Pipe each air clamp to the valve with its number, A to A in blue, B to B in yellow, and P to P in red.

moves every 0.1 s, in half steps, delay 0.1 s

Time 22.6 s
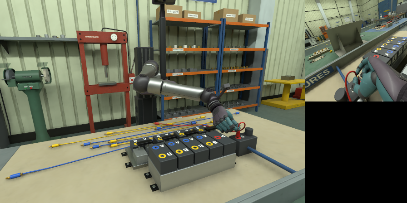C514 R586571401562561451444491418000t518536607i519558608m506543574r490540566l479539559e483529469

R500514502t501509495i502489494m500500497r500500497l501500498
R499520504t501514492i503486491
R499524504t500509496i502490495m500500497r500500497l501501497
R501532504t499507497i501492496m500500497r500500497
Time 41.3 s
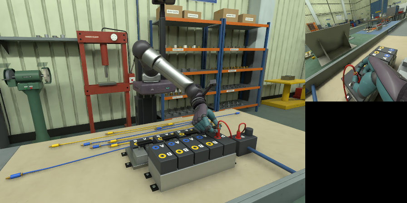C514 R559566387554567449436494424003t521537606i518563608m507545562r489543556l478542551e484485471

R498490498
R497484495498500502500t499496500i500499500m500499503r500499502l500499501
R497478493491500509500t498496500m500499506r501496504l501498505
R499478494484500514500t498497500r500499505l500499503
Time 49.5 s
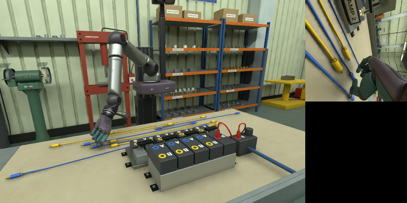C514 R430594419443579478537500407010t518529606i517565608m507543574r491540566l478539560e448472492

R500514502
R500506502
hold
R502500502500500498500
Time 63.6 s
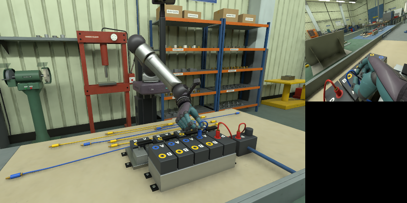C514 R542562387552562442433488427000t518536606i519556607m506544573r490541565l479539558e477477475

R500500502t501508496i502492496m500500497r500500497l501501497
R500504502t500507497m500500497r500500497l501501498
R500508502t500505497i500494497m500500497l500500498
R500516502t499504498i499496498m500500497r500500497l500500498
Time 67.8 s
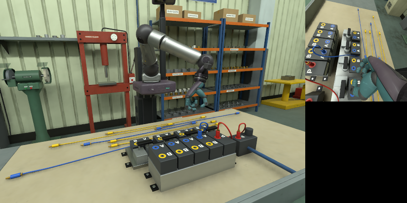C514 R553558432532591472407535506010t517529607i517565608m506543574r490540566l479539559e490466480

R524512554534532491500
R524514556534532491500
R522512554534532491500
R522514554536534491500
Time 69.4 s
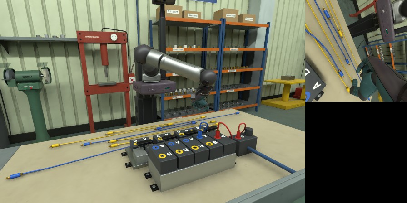C514 R569573467547587517453509588010t517529607i517565608m506543574r490540566l479539559e484495468

R509578522526524492500e473610492
R506576513e485590496
R501564506e498558498
R499538504502502500500
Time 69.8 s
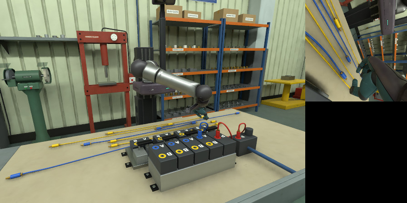C514 R570585470552583521463500593010t517529607i517565608m506543574r490540566l479539559e481511467

R497520504
hold
hold
hold
R500514500
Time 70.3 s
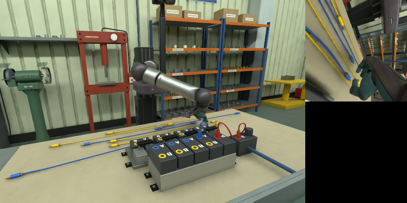C514 R570587470552583521463499593010t517529607i517565608m506543574r490540566l479539559e481512467

R500530500498500500500
R500542500
R500544502
R498536502
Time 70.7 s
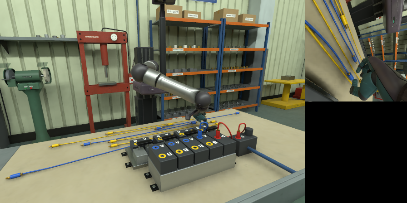C514 R570593470552583521463500593010t517529607i517565608m506543574r490540566l479539559e482516467

R498528502
R498516500
hold
hold
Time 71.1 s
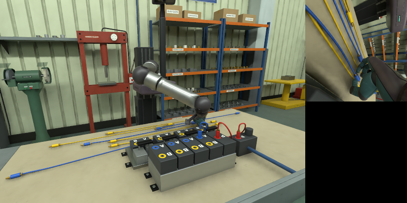C514 R570597470552583521463500593010t517529606i517565608m506543574r490540566l479539559e483518467

hold
Rt501504500i501495500
hold
Rt500504500
Ri500495500
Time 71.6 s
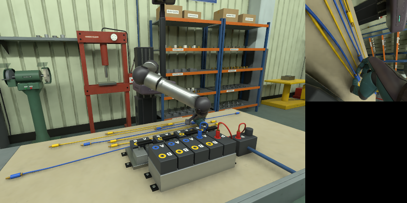C514 R570597470552583521463500593005t517532606i518562608m506543574r490540566l479539559e483518467

Rt500502500i500495500
Rt500498500i500499500
Rt501507497i502492496m500500499r500501499l500500499
Rt503518490i504482489m500500497r500500498l500500498
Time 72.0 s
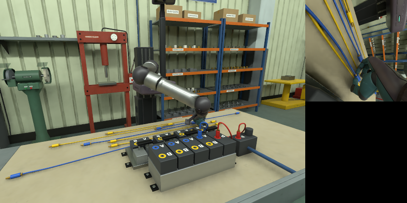C514 R570597470552583521463500593004t517533606i518559607m506543574r490540565l479539559e483518467

Rt504528481i506474480r500500497l501500497
Rt505530478i507473478m500500497r500500497
R500502502t505530477i507472477m500500497r500500497l501501497
Rm500500497r500500497
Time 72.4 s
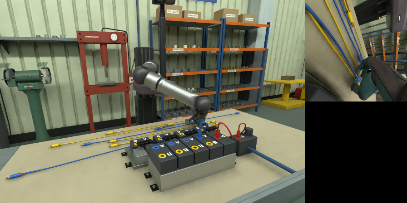C514 R570597470552583521463500593000t518538605i518558607m506544570r491540562l479539556e483518467

Rm500500497l500500498
Rt504527479m500500497r500500497l500500498
R500498502i507471477m500500497l500500498
R500494502m500500497r499501498l500501498
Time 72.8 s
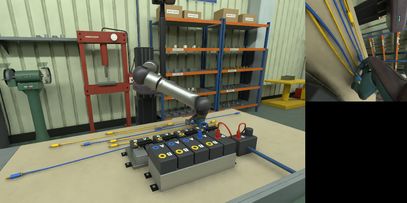C514 R570597470552583521463500593000t518538605i518559607m507544566r491540559l479540553e483518467

R499486504
R499476504t504527478i507470476m500501498r500501499l500501499
R498458502496498499500t503524482i506472480m500501498r500501498l500501499
R498440500494494501500t503521485i506475483m500500497r500501497l500501498
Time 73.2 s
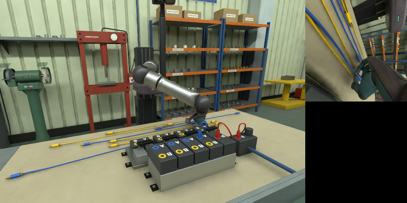C514 R570593470552583520463500593000t518538605i519559608m507544563r490541557l479541552e482515467

R496430497487488504500t502517489i504478487m500501497
R494430497478480509500t502513492i504482490r500501498
R493434493470474511500i503483491m500501500r500502500l500501499
R491440491466472513500
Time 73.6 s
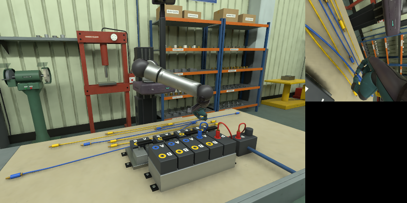C514 R569582469547587516454509588000t518537606i518558608m507545561r490542555l478542550e483504467

R490442488463470514500
R488446486463470514500
R484444483468472513500i502484490m500500501l500500501
R483444481472478512500
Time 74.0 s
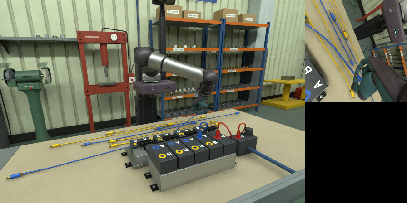C514 R567573466538592505439522576000t518536606i519558608m507545562r490543555l478542550e488491469

R484452483480484509500
R490468488
hold
R498496500
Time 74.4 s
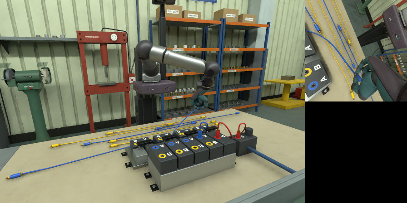C514 R565567464534594499433525569000t518536606i519558608m507545562r490543555l478542550e488485471

hold
hold
R489478494498500500500
R476452486496498501500
R459422475489494504500
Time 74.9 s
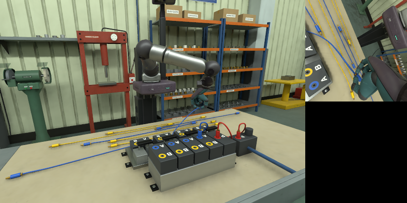C514 R564565463534594498432526569000t518536606i519558608m507546562r490543555l478542550e487483471

R450402470483490507500
R445390465476486510500
R441384462474484512500
R441382462472484512500t502517490i503483489
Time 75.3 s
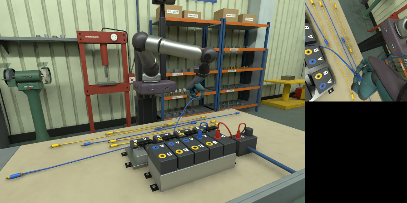C514 R555547456530595490426530561000t518536606i519558608m507546562r490543555l478542550e483471477

R439382462472484512500
R439382462472484512500t503519488i504480487e474434551
R439382460474484514500t503516491i503484490
R444380459474484514500t503515491e488430561
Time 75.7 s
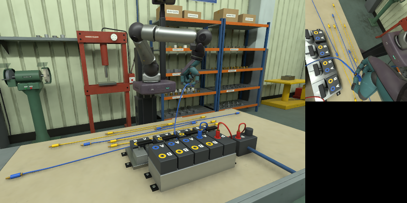C514 R545528449525594477419533548000t518536606i518558608m507546562r490543555l478542550e478459486

R452380456474484514500t503518489i504482488e503424569
R477382452472486514500e523434558
R511392445472486512500t502515491i503485490e552448545
R556416442472484512500t503516490i504483489e579474514
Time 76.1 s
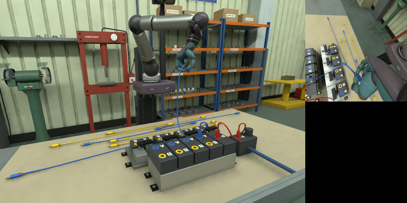C514 R540508441521591465413534536000t518536606i518558608m507546562r490543555l478542550e480447496

R590442443472484512500t503519488i504480487
R615470451472484514500t503522485i505478484
R624488457470484513500t504525482i506476481
R630500460470484513500t504527479i506474478
